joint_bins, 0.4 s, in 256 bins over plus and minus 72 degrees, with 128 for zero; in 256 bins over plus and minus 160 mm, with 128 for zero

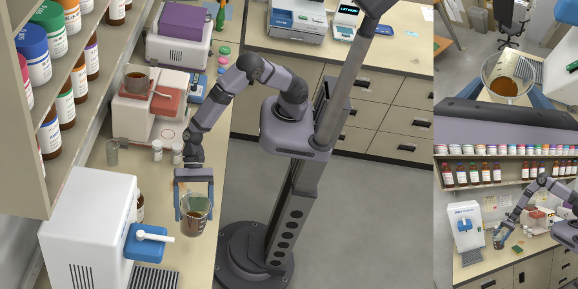R joints -37 48 101 85 45 -138, 353 465 968, -18 75 -64, 97 23 0, 100. Torso joints 895. Camera 349 1356 2204, -2 -71 -70, -99 -10 13

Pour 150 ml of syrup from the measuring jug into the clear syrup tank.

124 150 116 140 127 113 179 128
